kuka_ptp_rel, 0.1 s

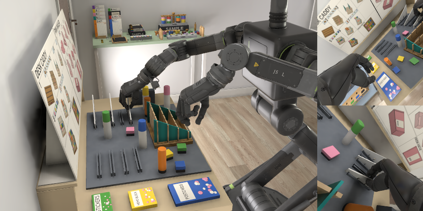R joints 74 32 -76 95 31 -81 57, 593 -149 67, 9 -21 -97, 100 2 9, 0, tips 15 39 124, 24 53 125, 5 53 125, -10 40 60, -21 40 54. L joints 116 79 -94 116 87 -69 24, 451 339 239, 0 0 -100, -97 25 0, 14, tips 15 -32 125, 23 -62 125, 6 -61 126, -10 -40 66, -21 -39 59. Torso joints 255. Base. Camera 693 1106 676, -17 -88 -44, -98 19 -2

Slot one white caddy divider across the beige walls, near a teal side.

R: PTP_REL {A1 0.22, A2 0.03, A3 0.14, A4 0.11, A5 0.22, A6 -0.23, A7 -0.13}
R: SET_little({little_x -0.4, little_y 1.1, little_z -1.5})
L: GRIP(13.7)
